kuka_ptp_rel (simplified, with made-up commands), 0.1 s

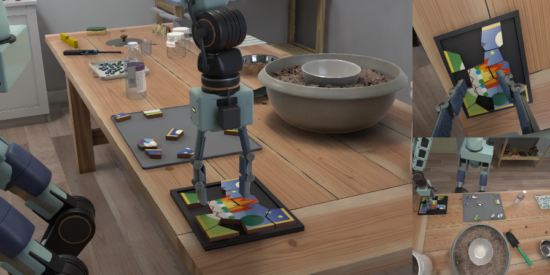R joints 17 55 -18 96 27 33 29, 479 -264 51, 0 -1 -100, 98 19 0, 66. Torso joints 270. Base. Camera 359 -1178 510, 9 93 -37, 99 -11 -3

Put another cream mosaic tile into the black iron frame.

PTP_REL {A1 -1.29, A2 -1.25, A3 0.10, A4 2.21, A5 0.23, A6 -1.01, A7 0.61}
GRIP(62.7)
